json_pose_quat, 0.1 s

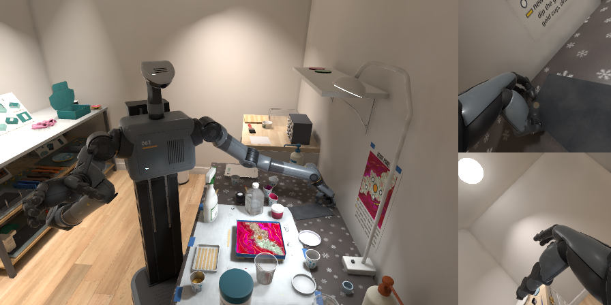R 561 -312 550, 95 32 7, 29 -92 26, 96, tips 17 -13 122, 29 106 123, 6 107 125, -18 107 121. L 303 820 4, -3 0 -100, -72 -69 2, 12, tips 17 -27 108, 26 -66 109, 6 -44 75, -13 -40 67. Base. Camera 1122 -243 881, -80 44 -42, 47 88 2
{"right": {"position": [0.561, -0.312, 0.550], "rotation": [0.022, -0.652, -0.198, -0.731], "gripper": 0.096, "thumb": [0.017, -0.013, 0.122], "index": [0.029, 0.106, 0.123], "middle": [0.006, 0.107, 0.125], "ring": [-0.018, 0.107, 0.121]}, "left": {"position": [0.303, 0.820, 0.004], "rotation": [0.005, 0.919, -0.393, -0.013], "gripper": 0.012, "thumb": [0.017, -0.027, 0.108], "index": [0.026, -0.066, 0.109], "middle": [0.006, -0.044, 0.075], "ring": [-0.013, -0.040, 0.067]}, "base": [0.000, 0.000, 0.000]}

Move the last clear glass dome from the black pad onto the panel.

{"left": {"rotation": [0.006, 0.919, -0.393, -0.013], "thumb": [0.017, -0.028, 0.108], "index": [0.026, -0.065, 0.109]}}
